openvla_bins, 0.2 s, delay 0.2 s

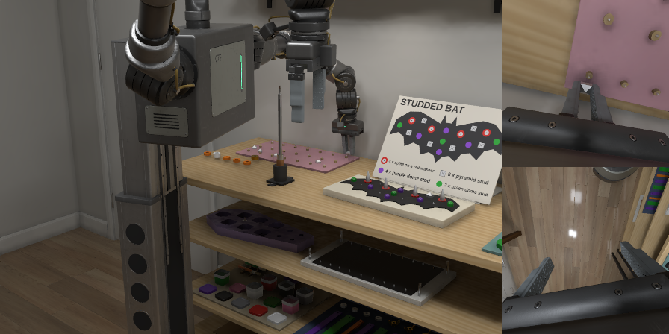R 103 -104 1113, 2 96 29, 38 -28 88, 110. L 374 -63 2383, 11 91 41, -79 -17 59, 17. Base. Camera 679, -2 -96 -29

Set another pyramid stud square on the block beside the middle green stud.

128 128 128 128 128 128 255 131 112 101 128 145 132 0 128 128 128
